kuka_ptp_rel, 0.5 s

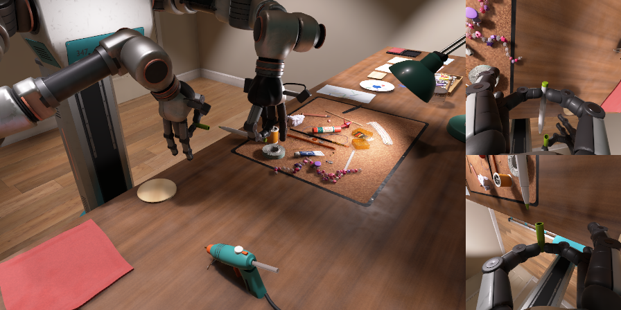R joints 61 35 -62 115 88 -78 154, 525 -43 107, -10 56 -82, 13 -81 -57, 3, tips 0 -13 128, 23 78 145, 0 8 130, -23 77 145. L joints 85 6 -84 44 -88 81 -47, 692 -4 108, 2 -21 -98, 12 -97 22, 4, tips 0 13 128, 23 -78 145, 0 -8 130, -23 -78 145. Torso joints 603. Camera 1077 -555 475, -55 65 -52, 77 64 -2

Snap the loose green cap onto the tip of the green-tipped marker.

R: PTP_REL {A1 0.07, A2 -0.44, A3 -0.13, A4 -0.50, A5 -0.16, A6 0.01, A7 -0.09}
R: GRIP(0.0)
L: PTP_REL {A1 -0.50, A2 0.71, A3 0.53, A4 1.34, A5 0.05, A6 -1.77, A7 3.01}
L: GRIP(0.0)
